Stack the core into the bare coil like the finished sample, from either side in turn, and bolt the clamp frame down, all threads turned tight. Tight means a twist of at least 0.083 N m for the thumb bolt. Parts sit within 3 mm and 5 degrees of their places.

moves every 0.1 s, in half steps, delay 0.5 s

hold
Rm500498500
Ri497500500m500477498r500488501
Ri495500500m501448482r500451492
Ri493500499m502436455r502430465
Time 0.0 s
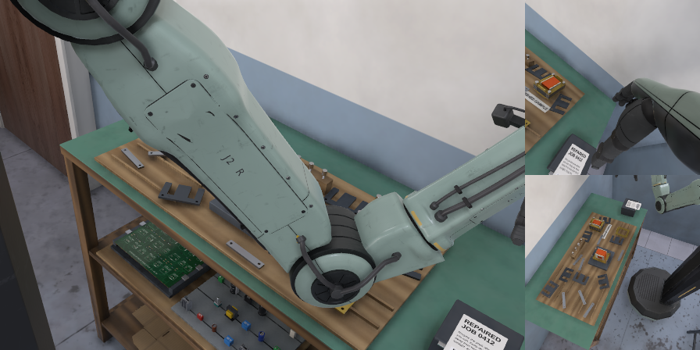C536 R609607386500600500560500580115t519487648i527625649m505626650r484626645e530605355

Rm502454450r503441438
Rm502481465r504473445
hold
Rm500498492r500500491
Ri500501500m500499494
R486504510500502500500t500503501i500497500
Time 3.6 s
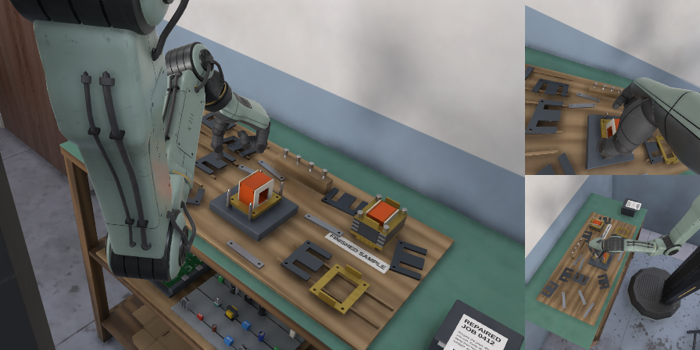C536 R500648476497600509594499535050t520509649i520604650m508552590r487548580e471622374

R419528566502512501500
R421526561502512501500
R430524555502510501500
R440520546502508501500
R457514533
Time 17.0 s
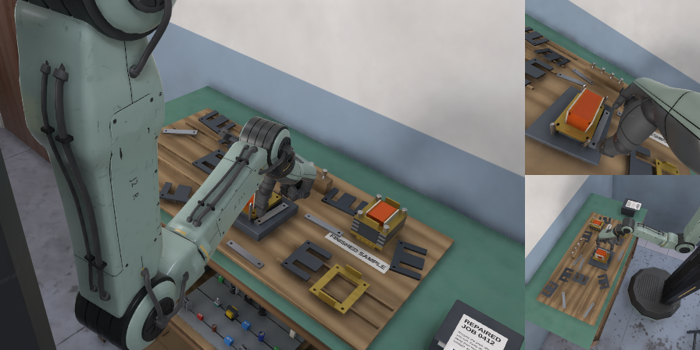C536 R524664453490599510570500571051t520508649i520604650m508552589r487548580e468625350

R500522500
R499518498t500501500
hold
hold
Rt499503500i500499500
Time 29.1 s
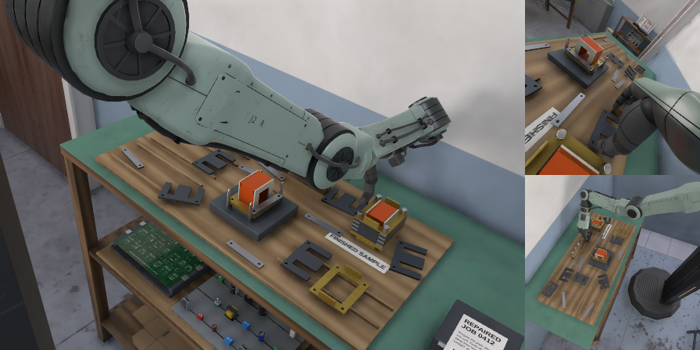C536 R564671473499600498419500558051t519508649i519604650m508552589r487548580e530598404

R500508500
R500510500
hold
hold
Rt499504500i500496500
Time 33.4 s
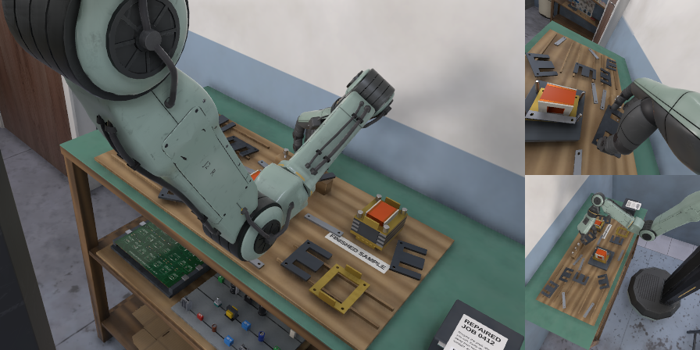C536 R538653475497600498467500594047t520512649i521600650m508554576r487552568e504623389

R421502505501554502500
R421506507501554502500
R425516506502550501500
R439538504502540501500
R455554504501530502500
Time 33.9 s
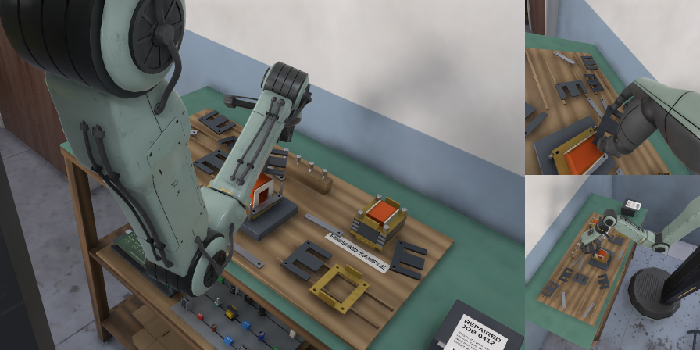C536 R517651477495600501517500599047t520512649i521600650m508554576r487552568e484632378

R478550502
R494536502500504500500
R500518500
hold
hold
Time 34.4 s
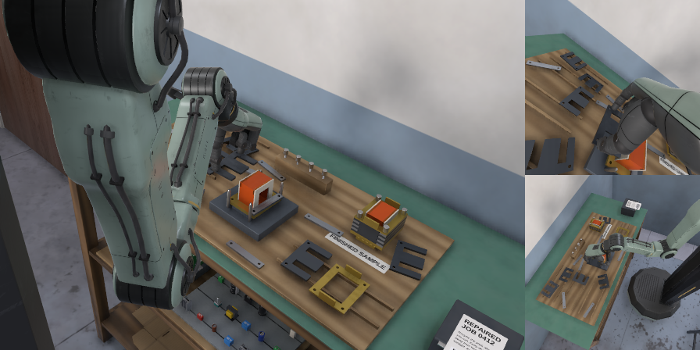C536 R495657479495600505563499578047t520512649i521600650m508554576r487552568e473635372

hold
R505506496498500499500
R511512493495502495500
R516510489495502495500
R517506487496500495500
R519502485
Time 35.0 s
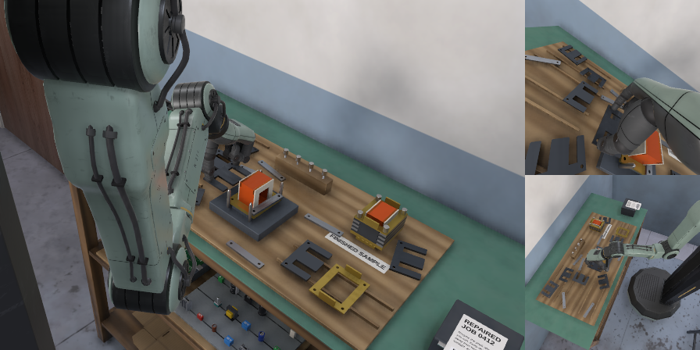C536 R493664480495600505566499575047t520511649i521600650m508554576r487552568e471635370

R518500483
R520500482
R520500482
R517500485
R513500488
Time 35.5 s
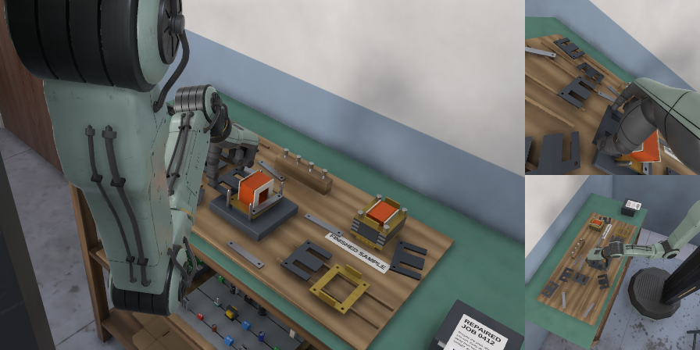C536 R497666477498600502567500575047t520511649i521600650m508554576r487552568e471635369

R509502493
R505502496
hold
hold
hold
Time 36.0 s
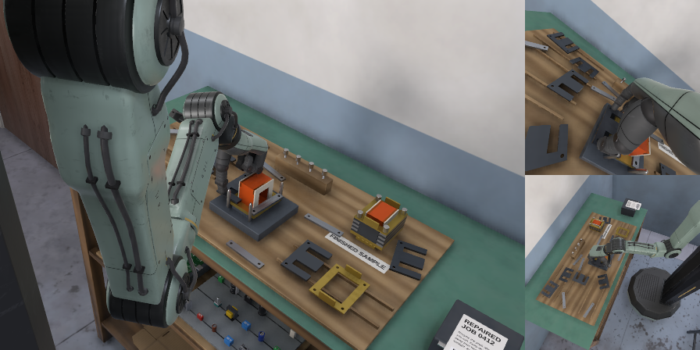C536 R502667473499600502566500575047t520511649i521600650m508554576r487552568e472636366

R500502500t502528496i501473496m500500501r500499501
Rt501514499i500486499m500499506r500500503
Rt500499500i499502500m500498509r500496507
Rt500493500i500507500m500500507r500498506
Rt499492500i500508500m500501508r500499505
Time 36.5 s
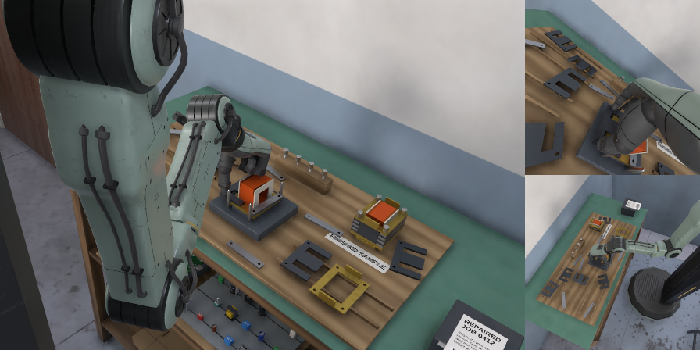C536 R503667472499600502566500575047t520511649i521600650m508554576r487552568e472636365

Rt499492500m500500506r500499505
Rt499498500i499500500r500499508
R498498501t500502500i500498500m500500501r500500505
R497490503t500511500i500490500m500500498r500501500
R491472507501498502500t501520499i501481500m500499496r500500496
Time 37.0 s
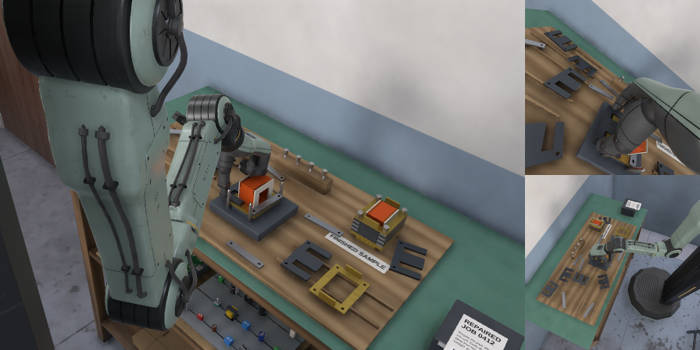C536 R503667472499600502567499575051t520508649i520604650m508553585r487549574e472636365

R484452511501494502500t501526498i502476499m500500496r500500496
R464454520500482500500t500494500i500507500m500500502r500500501
R441470529500468500500
R421490536501456502500
R406508544501446502500r500500501
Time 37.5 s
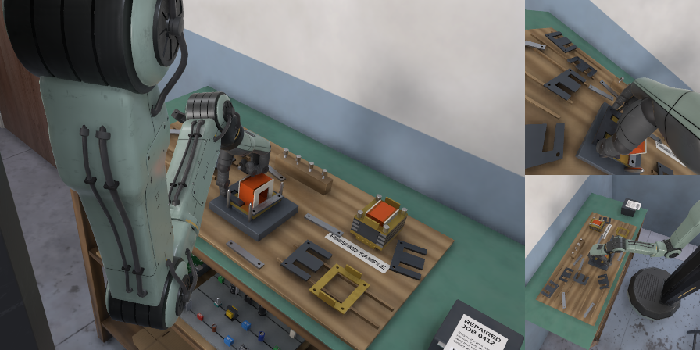C536 R503665472499600502566500575048t519510649i520601650m508552589r487549579e472636365

R401518548501440502500
R401520548501440504500
R399522548502440506500
R399522548502440506500
R399520548501440504500
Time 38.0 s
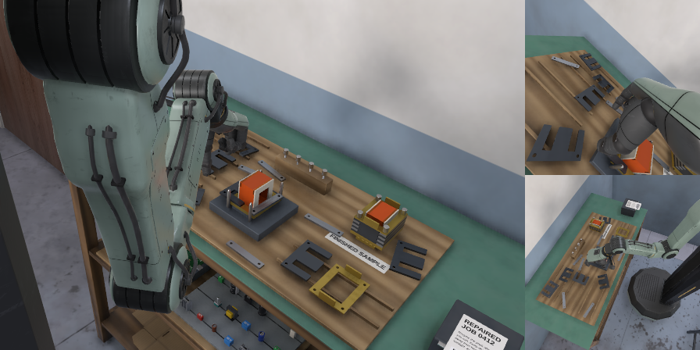C536 R487657480498600501543500590050t519509649i520604650m508552590r487548579e472635371

R399520548501440504500
R401520548499442504500
R404520545499446504500
R427516535501456504500
R453510523501472504500
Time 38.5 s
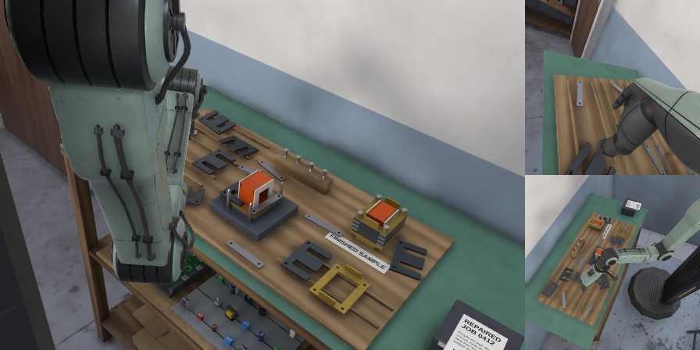C536 R459663494496600499486500599051t519508649i520604650m508552590r487548580e470633381

R477504513501486504500
R493502504
hold
R499502498500500500500
hold
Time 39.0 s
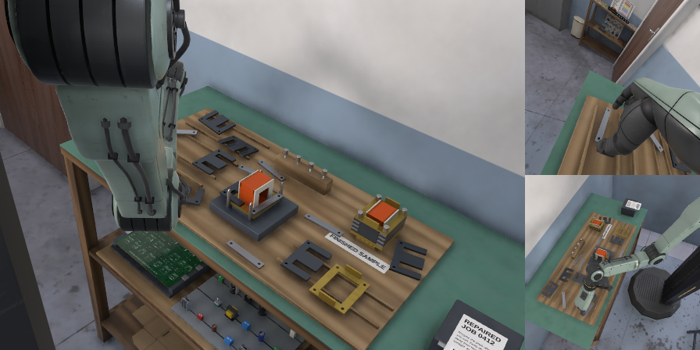C536 R435668505495600496441501581051t519508649i520604650m508552590r487548580e466625400

R500508500
R503520503500498500500
R503530503
R501532504
R501528502
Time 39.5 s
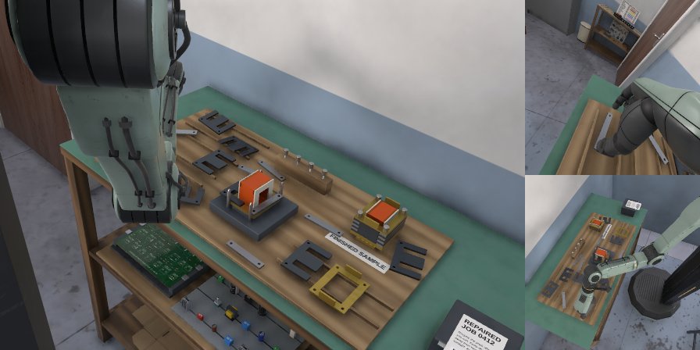C536 R433669506495600496437500578051t519508649i520604650m508552590r487548580e466623403

R500520500
R502514499
R502510499
hold
hold
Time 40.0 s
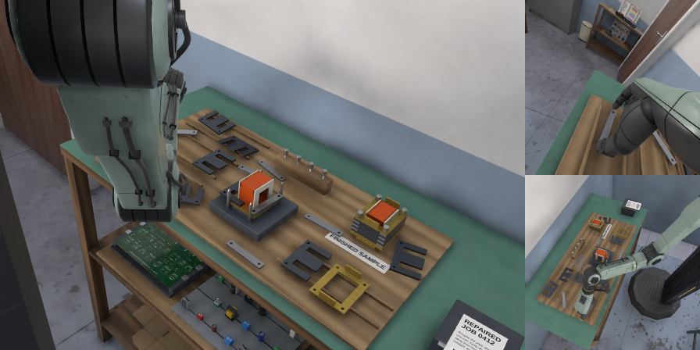C536 R434675507495600495437500577051t519508649i520604650m508552590r487548580e466623404

Rt500503500i500498500
Rt500505500i500495500
Ri500492500
Ri500495500
Rt500505500i500495500
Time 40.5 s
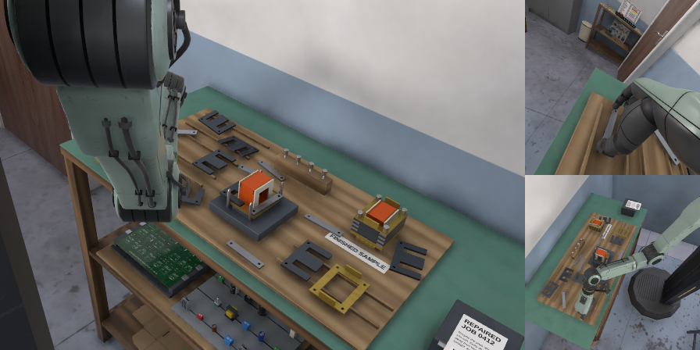C536 R434677507494600496437500577051t520508649i520604650m508552590r487548580e466623404

Ri499500500
hold
Rt500505500
Rt500505500
hold
Rt499505500
Rt500505500
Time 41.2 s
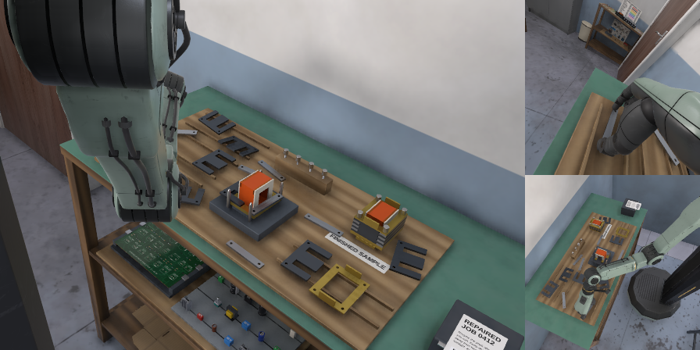C536 R434677507495600496437500577047t520511649i519602650m508552590r487548580e466623404

Rt500503500i501498500
Rt500514499i501487499m500500497r500500498
Rt501524497i502476498m500499496r500500496
Rt502531495i503470496
Rm500500496r500500496
Rm500500496r500500497
Rm500500496r500500497
Rm500500496r500501497
hold
Rm500500496r500501497
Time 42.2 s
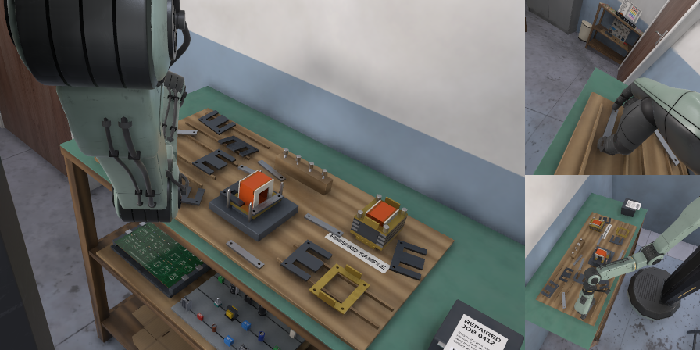C536 R434677507495600496437500577045t520512649i520602650m508551586r487548576e466623404

R499506498
R499502498m500501497r500501497
R499496498
R499486498
R501472498m500502499r500501499
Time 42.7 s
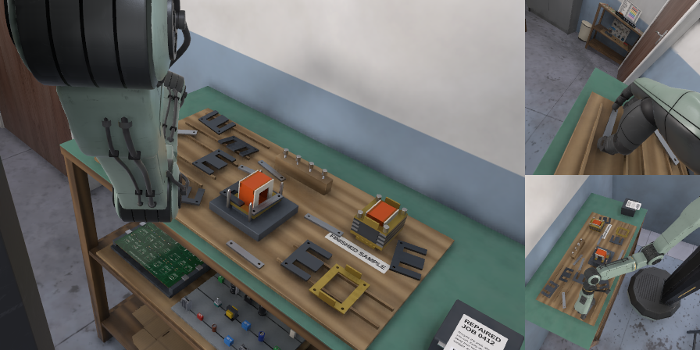C536 R434677507495600496437500578045t520513649i520602650m508552580r487549571e466623404

R511460495500506500500
R533458485498520501500
R557462474499534502500
R581474463499548502500
R596486455497558503500
